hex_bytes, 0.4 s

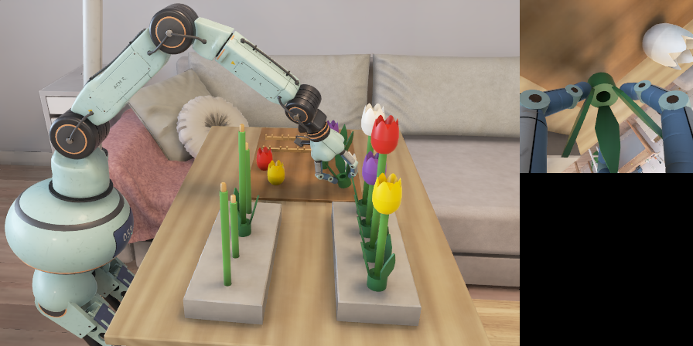R 217 599 1196, 47 86 22, 81 -51 29, 36, tips 0 -27 146, 22 13 145, -22 13 145. Base. Camera 665, -1 45 89, 100 1 0

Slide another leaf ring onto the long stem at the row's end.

7F69BB484800800800DA0800800800800800800800800800800800800
